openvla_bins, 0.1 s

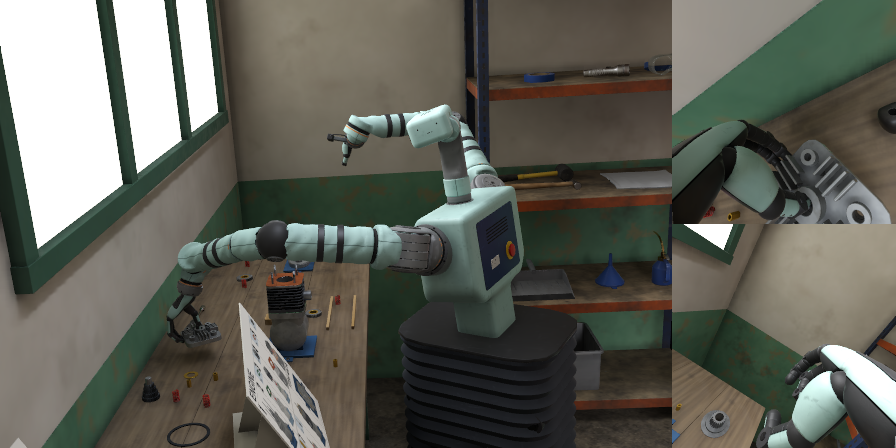R 26 -204 2522, -21 80 56, 8 -56 82, 21, tips 14 16 91, 13 63 92, 6 36 62. L -381 283 2022, 34 86 37, 86 -45 25, 36, tips 12 -14 104, 18 -62 105, 3 -62 105. Base. Camera 886, -7 -96 -28

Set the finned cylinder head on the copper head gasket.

128 128 128 128 128 128 64 128 128 128 128 128 128 128 128 128 130 112 123 129 130 128 67 128 129 128 128 128 128 128 128 128 128 128 128
